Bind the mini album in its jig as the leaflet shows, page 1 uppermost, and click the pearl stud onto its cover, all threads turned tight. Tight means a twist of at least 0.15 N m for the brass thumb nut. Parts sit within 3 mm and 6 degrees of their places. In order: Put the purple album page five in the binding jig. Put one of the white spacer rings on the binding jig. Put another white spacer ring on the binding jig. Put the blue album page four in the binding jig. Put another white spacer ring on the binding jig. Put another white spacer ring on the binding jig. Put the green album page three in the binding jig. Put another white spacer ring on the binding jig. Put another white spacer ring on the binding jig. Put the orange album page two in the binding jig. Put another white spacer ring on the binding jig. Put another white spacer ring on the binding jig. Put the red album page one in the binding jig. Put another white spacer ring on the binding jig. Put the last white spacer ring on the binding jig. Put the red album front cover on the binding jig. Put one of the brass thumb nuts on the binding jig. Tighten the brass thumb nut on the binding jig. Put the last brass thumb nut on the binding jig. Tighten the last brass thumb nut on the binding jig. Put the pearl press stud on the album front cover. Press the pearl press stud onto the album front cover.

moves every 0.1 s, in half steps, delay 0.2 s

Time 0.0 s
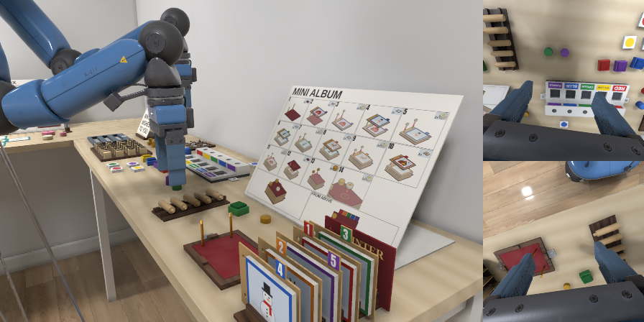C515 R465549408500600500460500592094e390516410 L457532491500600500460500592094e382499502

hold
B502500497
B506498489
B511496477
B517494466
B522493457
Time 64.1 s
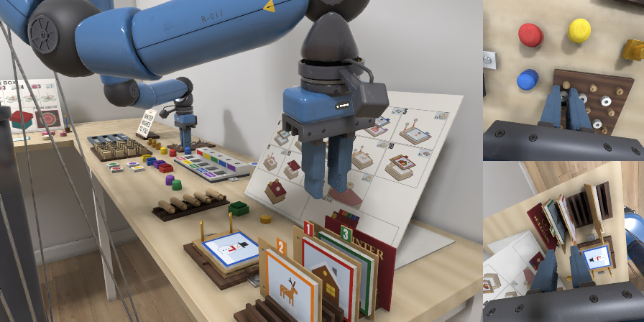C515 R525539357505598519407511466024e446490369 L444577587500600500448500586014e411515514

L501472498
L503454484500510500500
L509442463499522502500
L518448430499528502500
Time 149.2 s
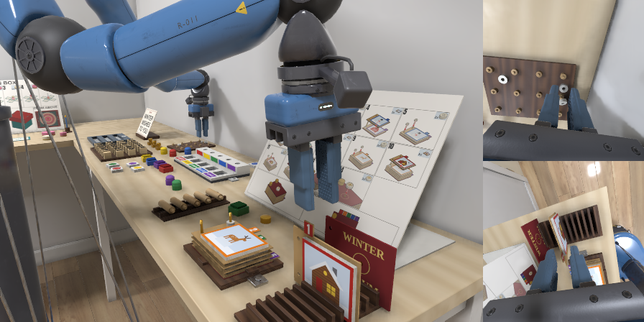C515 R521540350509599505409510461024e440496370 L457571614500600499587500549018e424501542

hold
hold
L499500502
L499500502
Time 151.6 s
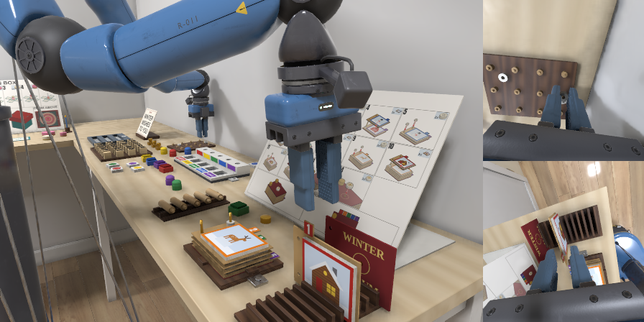C515 R521540350509599505409510461024e440496370 L458569612500600500587500549013e424502541

L512476381
L513484377
L513492377
L513496377500498500500
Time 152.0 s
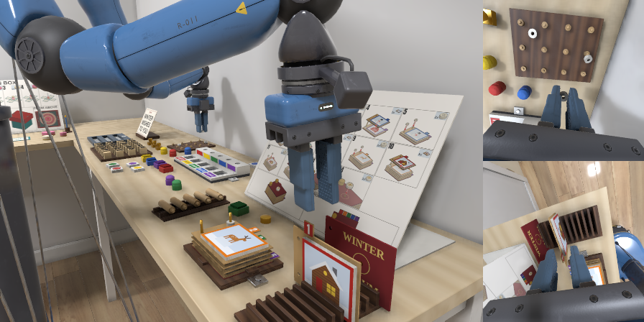C515 R521540350509599505409510461024e440496370 L460561589500600500587500549013e420512523

L513498377
L514500375
L514500375
L513500377
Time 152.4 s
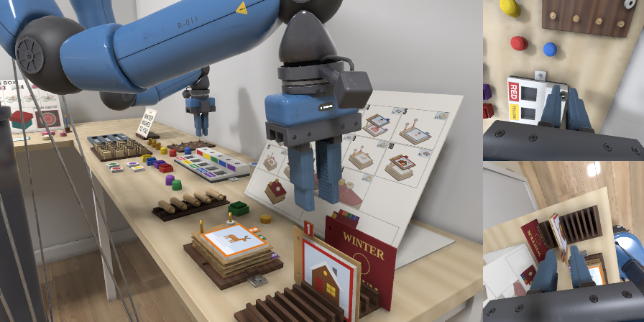C515 R521540350509599505409510461024e440496370 L463560562500600501587499550013e412517505

L513500377
L513500377
L513500377
L513500377
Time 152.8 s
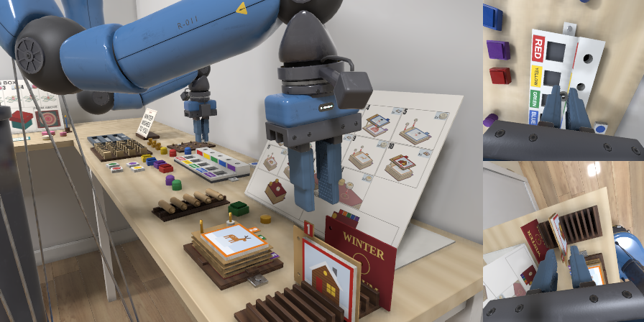C515 R521540350509599505409510461024e440496370 L466560534500600501587499550013e401518493

L513500377
L514500375496498499500
L515500375
L515500375
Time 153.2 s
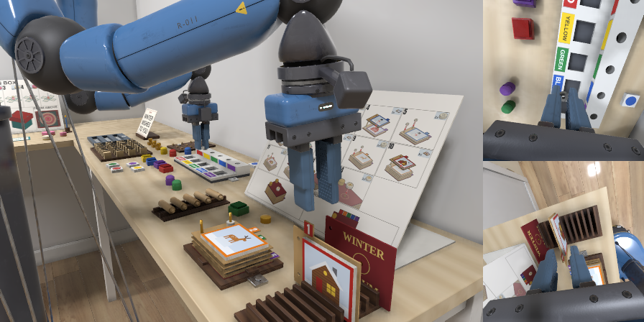C515 R521540350509599505409510461024e440496370 L469560507500600501587499550013e392517492

L514498375
L514498375
L515500375
L514500375
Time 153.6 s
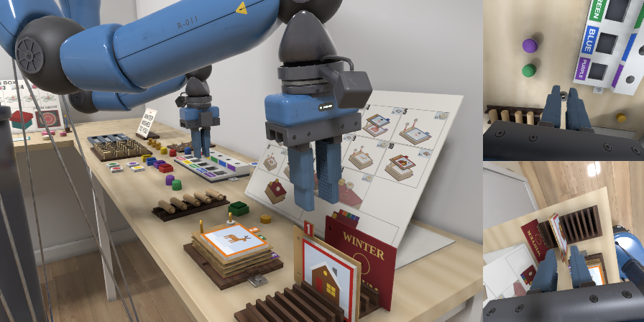C515 R521540350509599505409510461024e440496370 L472559480500600501586499550013e394518496

L514498375
L514498375
L514498373
L514498375
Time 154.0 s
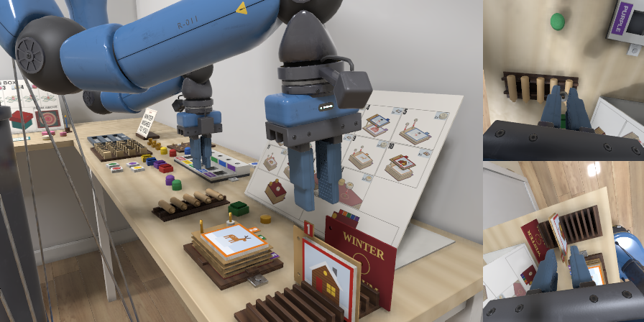C515 R521540350509599505409510461024e440496370 L475559453500600501586499551013e405518493

L515498375
L516500373
L514500373498498499500
L514500375
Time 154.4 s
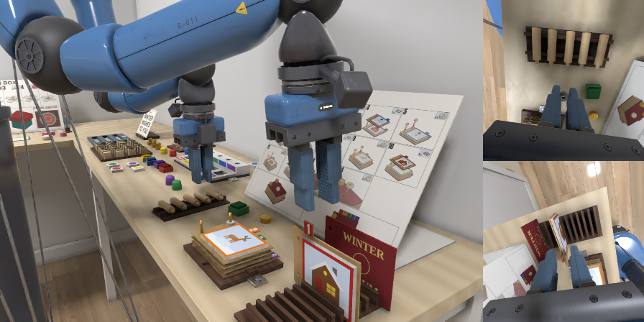C515 R521540350509599505409510461024e440496370 L478559425500600500586500551013e418516480

L512504379
L511508391
L507510425
L504508464
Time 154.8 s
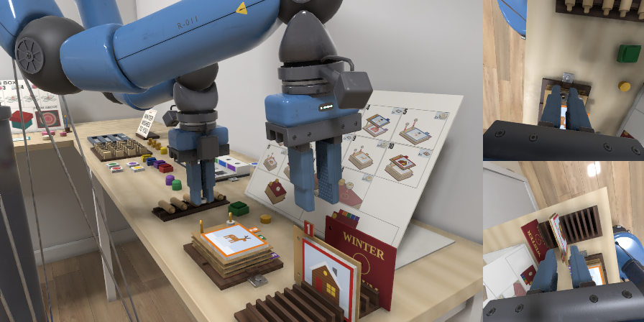C515 R521540350509599505409510461024e440496370 L480559399500600500586500551013e429508463

L501506488
hold
hold
hold
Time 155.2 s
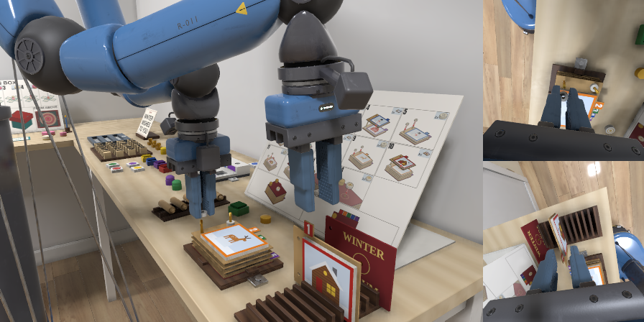C515 R521540350509599505409510461024e440496370 L481561391500600500586500551013e432504455

hold
hold
L501498498
hold
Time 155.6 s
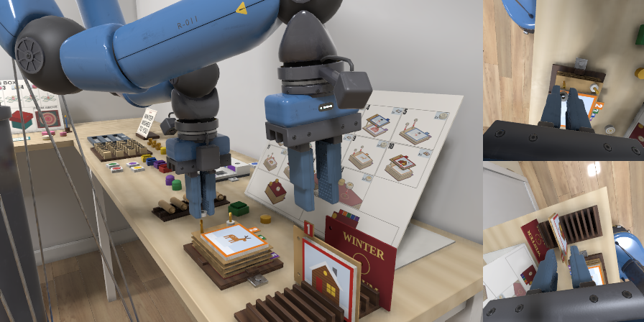C515 R521540350509599505409510461024e440496370 L481561391500600500586500551013e432504455

hold
L500500500
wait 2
L496504505
L495506511
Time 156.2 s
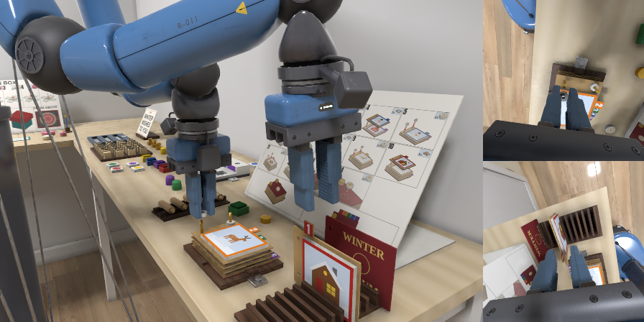C515 R521540350509599505409510461024e440496370 L481561391500600500586500551013e433503455

L495508511
L496508507
L497508503
L498508501
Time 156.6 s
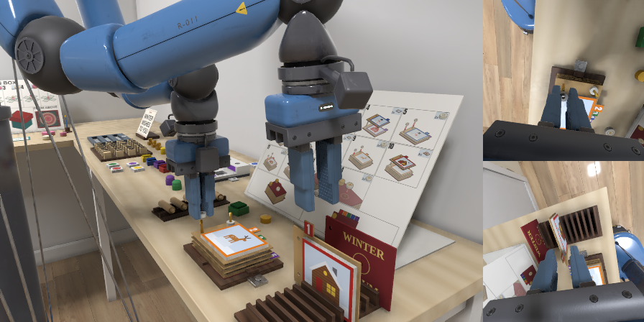C515 R521540350509599505409510461024e440496370 L480562393500600500586500551013e432505456

L500508500
L500510500
L500516500
L499522502
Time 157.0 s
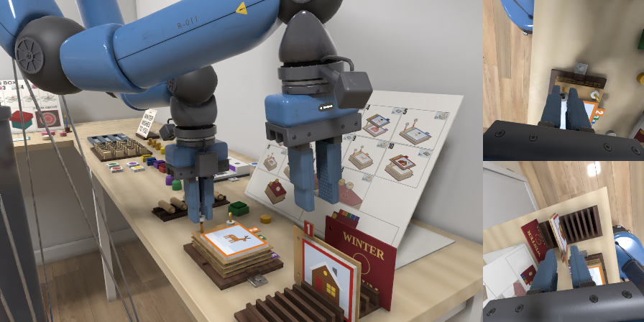C515 R521540350509599505409510461024e440496370 L480564393500600500586500551013e431505457

L499522502
L500518500
L500510500
hold
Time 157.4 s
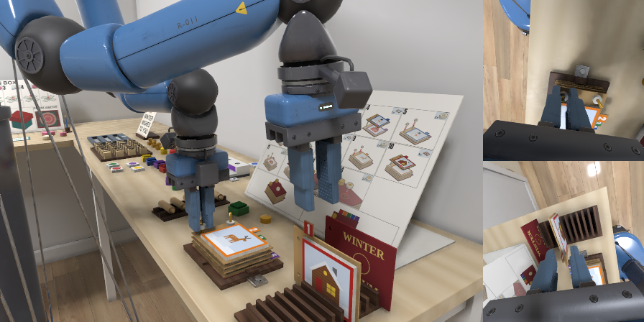C515 R521540350509599505409510461024e440496370 L480569393500600500586500551013e431505457

hold
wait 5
L498498501500500500505
hold
hold
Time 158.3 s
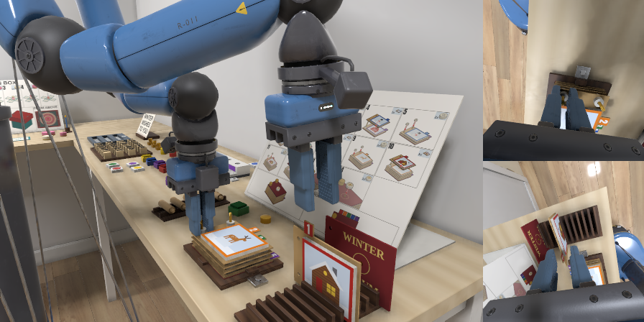C515 R521540350509599505409510461024e440496370 L480570393500600500586500551013e431505457

L500500500
R504500499494498498500 L500494500
R511500499488494499500 L500482500
R519502499479490500495 L501468502503504497500
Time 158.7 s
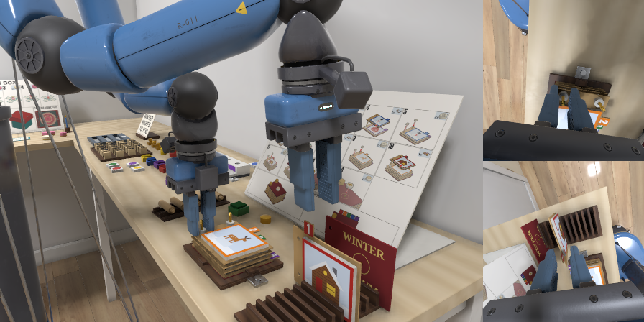C515 R521540350509599504409510460024e440496370 L480570393500600500586500551018e431505457

R528504496469486499500 L504454507507514492500
R526512495471486500500 L507450519511526482500
R516522496484492499500 L513458535517536476500
R505522497492498498500 L518466547520542473540
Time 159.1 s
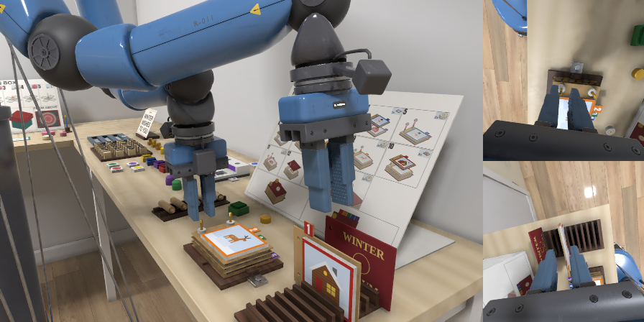C515 R526541349510599487413502451024e443495374 L481562394506600503589494545018e430505457

L518470553520542473540
R498502499 L519470558522542473540
L521470558522542473540
L521470556522542473540
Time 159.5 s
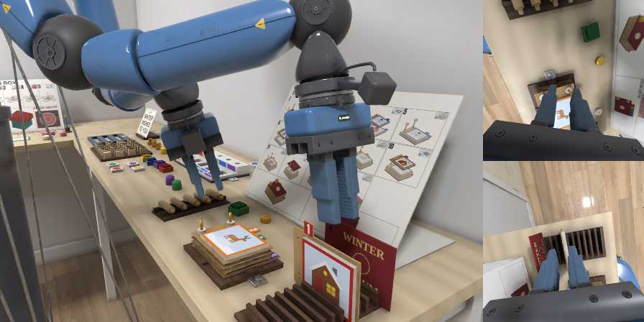C515 R527545348511598482414500450019e443495376 L485554405528595512595470512031e424509462

L520470554524542474535
L520468552527540472500
L521468550527540472500
L519470549527540472500
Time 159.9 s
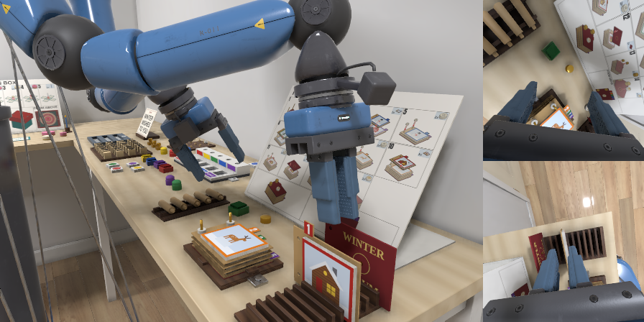C515 R527545348511598482414500450019e443495375 L489547417551585515585453476088e417514472

L518470551527538472500
L518468551529538473500
L518466553531538473500
L518468553531536473500
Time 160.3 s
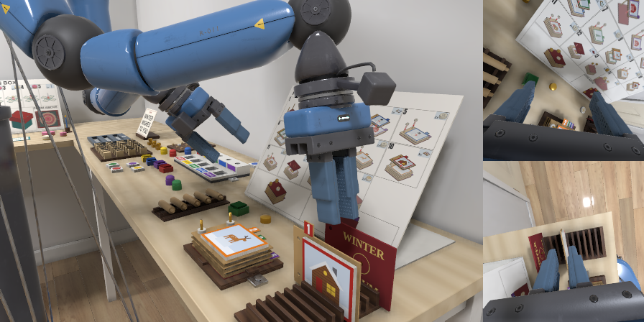C515 R527545348511598482414500450019e443495375 L494540429572569512561446442088e409517485

L518468551531536473500
L519472543531536473500
L520480531530534475500
L520488518525526478500
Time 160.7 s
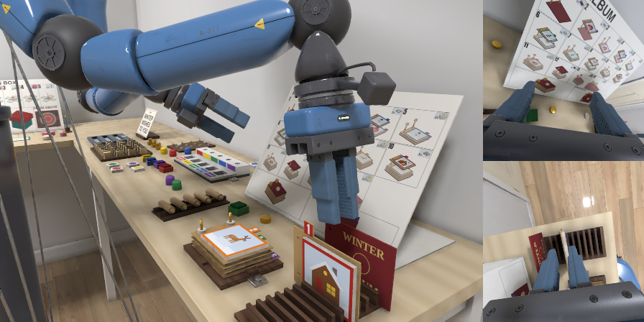C515 R527545348511598482414500450019e443495375 L498533440586551503530454417088e400518498

L517498507515516486500
L513502500506508493500
L504502499502504499500
L500500500
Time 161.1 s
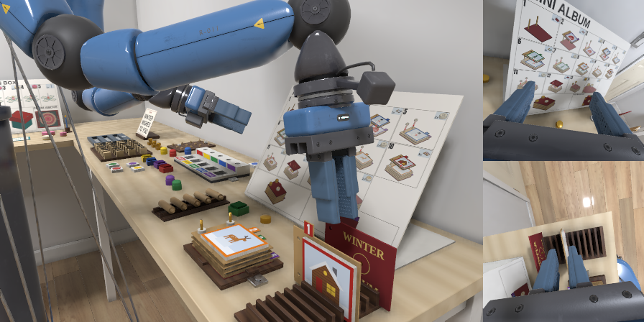C515 R527545348511598482414500450019e443495375 L502531443592539495510465407088e393517504

hold
hold
R502512499
R504524495
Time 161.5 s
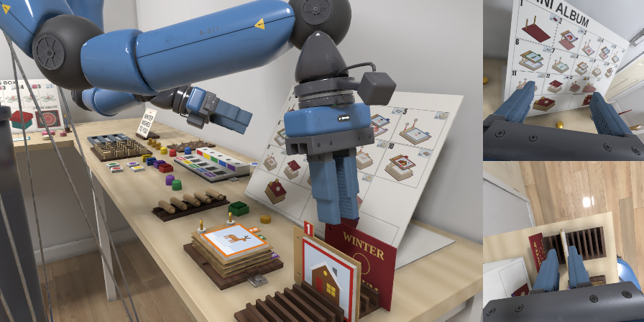C515 R527545348511598482414500450019e443495375 L502531443592539494508466406088e393517504

R504530495
R504532495
R504534495
R504532493
